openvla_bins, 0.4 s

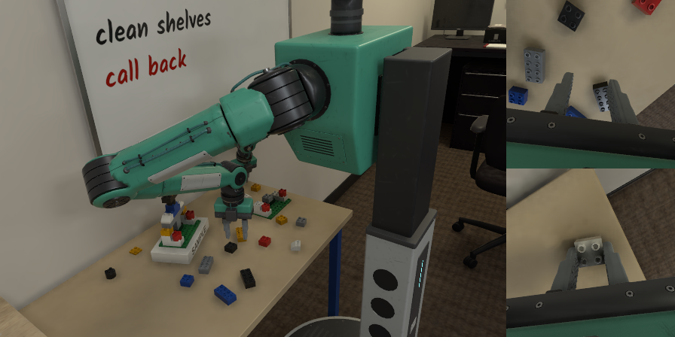R -50 57 1743, -9 79 60, 81 -29 50, 31. L -51 205 1218, 6 90 44, 98 2 -18, 44. Base. Camera 817, -6 -90 -43

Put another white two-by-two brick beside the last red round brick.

138 116 108 128 124 126 0 128 128 128 128 128 128 101 128 128 128
